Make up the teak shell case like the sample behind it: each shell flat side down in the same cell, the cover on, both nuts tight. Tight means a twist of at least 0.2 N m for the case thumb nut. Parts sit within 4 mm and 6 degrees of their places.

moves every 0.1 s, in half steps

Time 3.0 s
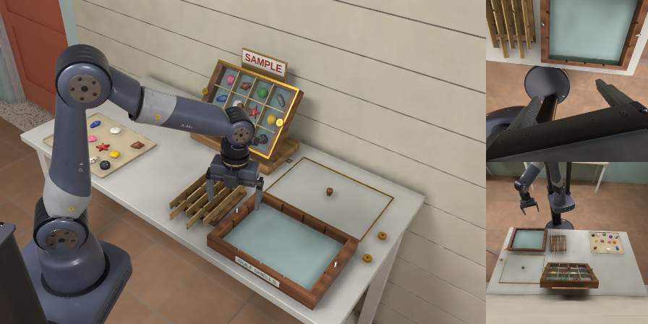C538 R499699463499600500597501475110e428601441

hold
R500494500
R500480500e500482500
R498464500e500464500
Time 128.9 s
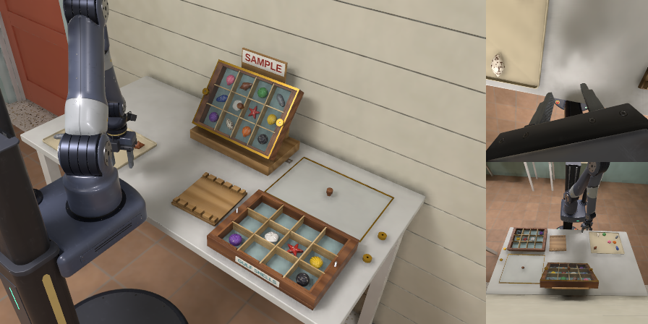C538 R401743555501600500599499485054e402602535

R405498567502506501500
R405500567500506502500
R407500566500508502500
R408498568501508504500
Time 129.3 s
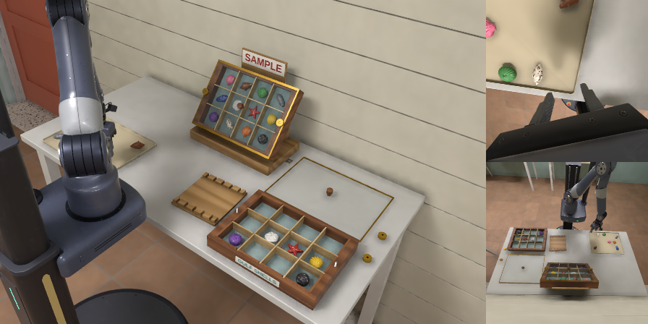C538 R381743569501600500598499480054e389605538

R407498566500506502500
R409500564500506502500
R411500563500508502500
R427508553500506502500
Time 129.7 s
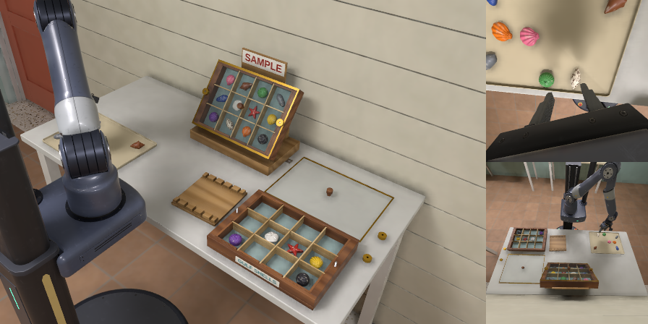C538 R362743583500600500597500475054e379611543

R442516541500504502500
R468520522
R488518509
hold
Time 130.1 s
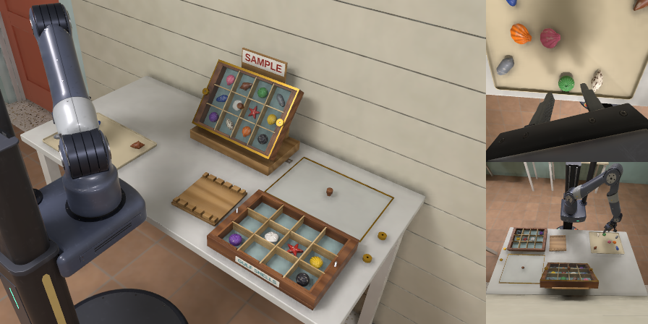C538 R353747589500600500596500473054e374617547

R501502498
hold
hold
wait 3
R503498497
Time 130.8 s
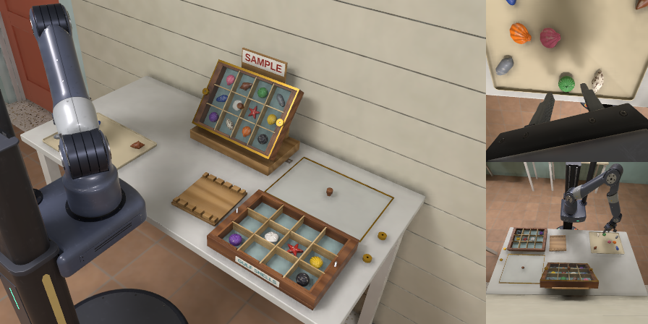C538 R353747589500600500596501473054e374617547

hold
hold
hold
R500512500
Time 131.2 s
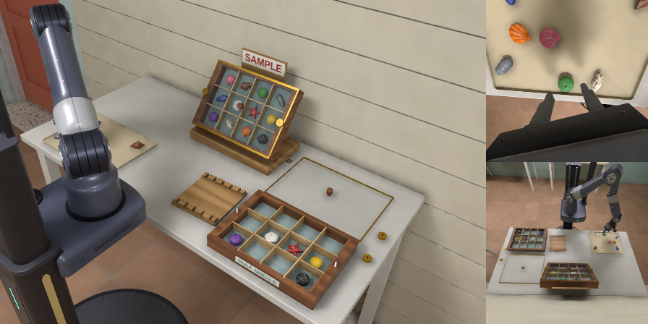C538 R354747589499600500596501473054e374617547

R500526500
R501544498
R501550498
R501542498
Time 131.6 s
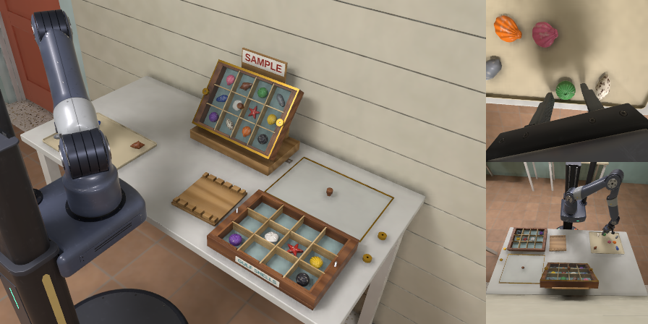C538 R354757589500600500596500473054e372623551

R500526498
R500512498
hold
hold
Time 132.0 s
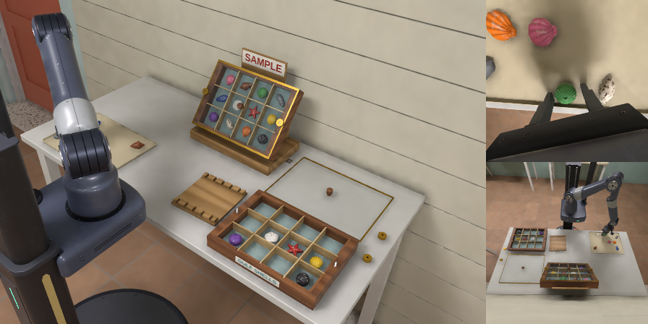C538 R354759589500600500596501473054e371626553

R502498500500502500481
hold
hold
R500498498
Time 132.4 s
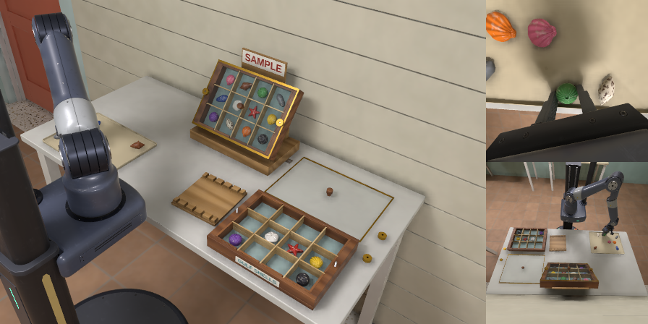C538 R354759589500600500596500472039e371626553

hold
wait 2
R501478498
R503456497
R509432496
